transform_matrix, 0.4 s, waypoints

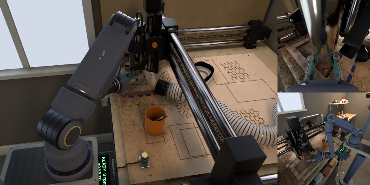R 365 428 51, 73 65 -23, 66 -75 0, 29. Camera 238 -408 681, 12 75 -65, 99 -16 1
matrix: 0.169 0.663 0.729 0.365 0.150 -0.748 0.646 0.428 0.974 0.000 -0.226 0.051; gripper: 0.029

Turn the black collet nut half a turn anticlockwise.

matrix: 0.217 0.286 0.933 0.365 0.063 -0.958 0.279 0.429 0.974 -0.002 -0.226 0.051
